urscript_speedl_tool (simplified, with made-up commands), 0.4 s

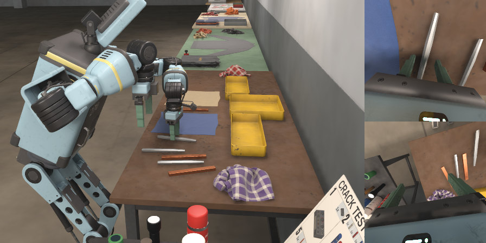R -126 432 1141, 0 100 0, 13 0 99, 110. L -43 675 1545, 0 100 0, -29 0 -96, 50. Base. Camera 701, -1 37 93, 100 1 0

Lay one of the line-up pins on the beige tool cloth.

right: speedl(in_tool([0.000, 0.000, 0.000, 0.00, 0.00, 0.00]), a=5)
right: rq_move(0)
left: speedl(in_tool([0.000, 0.000, 0.010, 0.00, 0.00, 0.00]), a=5)
left: rq_move(139)
set_base([0.000, 0.000, 0.000])
